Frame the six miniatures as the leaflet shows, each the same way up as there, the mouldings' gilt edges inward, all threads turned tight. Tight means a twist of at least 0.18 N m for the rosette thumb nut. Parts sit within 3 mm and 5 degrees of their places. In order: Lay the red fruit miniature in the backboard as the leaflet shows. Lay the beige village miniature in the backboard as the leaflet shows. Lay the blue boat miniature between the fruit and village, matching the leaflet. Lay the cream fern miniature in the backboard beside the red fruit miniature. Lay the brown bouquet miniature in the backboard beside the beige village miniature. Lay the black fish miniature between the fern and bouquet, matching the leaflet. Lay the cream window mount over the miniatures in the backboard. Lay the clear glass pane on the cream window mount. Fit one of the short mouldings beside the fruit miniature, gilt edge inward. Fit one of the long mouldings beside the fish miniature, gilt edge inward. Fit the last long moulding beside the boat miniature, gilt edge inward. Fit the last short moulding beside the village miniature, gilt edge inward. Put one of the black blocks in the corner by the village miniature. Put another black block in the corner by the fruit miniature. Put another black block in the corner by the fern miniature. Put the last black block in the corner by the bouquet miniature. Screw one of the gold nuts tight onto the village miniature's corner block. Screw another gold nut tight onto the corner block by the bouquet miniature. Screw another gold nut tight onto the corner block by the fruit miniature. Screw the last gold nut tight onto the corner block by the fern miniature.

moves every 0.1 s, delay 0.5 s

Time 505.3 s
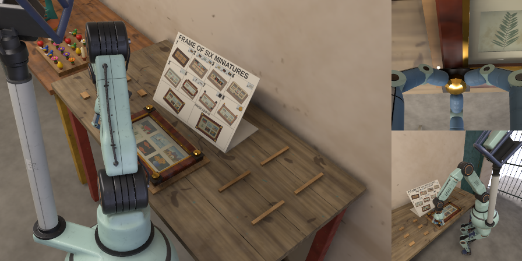C544 R426760523500600500509500400023t500480633i517509633m482510633e447635466

R500499500500513500500
R500499500500527500500
R500499500500541500500
R500499500500550500500i489495492
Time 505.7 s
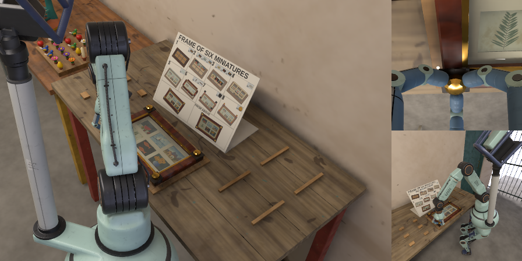C544 R426760523500600500509500400021t500481632i515508632m484509632e447635466

R500499500499555500500t500509495i488494491m512491491
R500498500499556501500t500510494i486493490m514490490
R501498501500557500500i485493489m514490489
R501498500500556500500
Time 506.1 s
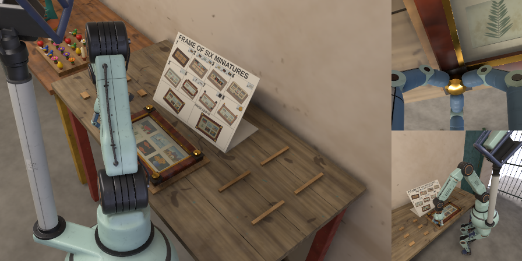C544 R426760523500600500481500402020t500481632i515508632m484509632e447635466

R500498500500556500500
R501499500499557501500
R501498500499556501500
R501498500500557500500
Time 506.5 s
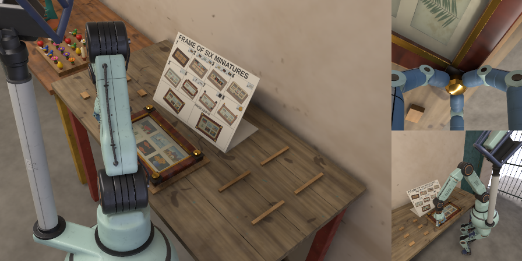C544 R426760523500600500414500448020t500481632i515508632m484509632e447635466

R501499500500556500500
R502499499500556500500
R502499499499555500500
R502499499499553501500
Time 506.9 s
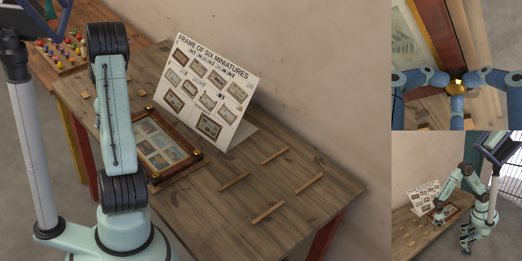C544 R426761523500600500405500531020t500482632i515508632m484510632e447635466

R502499499500547501500i485492488m514488489
R502499499500539500500
R501499498500536500500
R501499498500536500500
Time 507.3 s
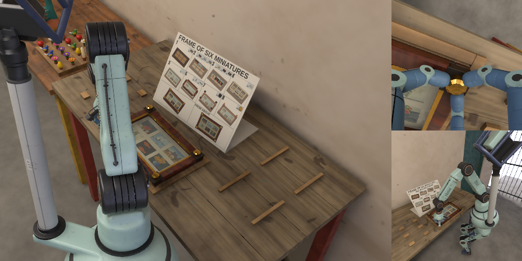C544 R425761523501600500460500592020t500482632i515508632m484510632e447635466

R501499498499536500500i483494488m511488490
R501499499499536500500
R501499499500535500500
R501498499500534500500i481497488m510486490
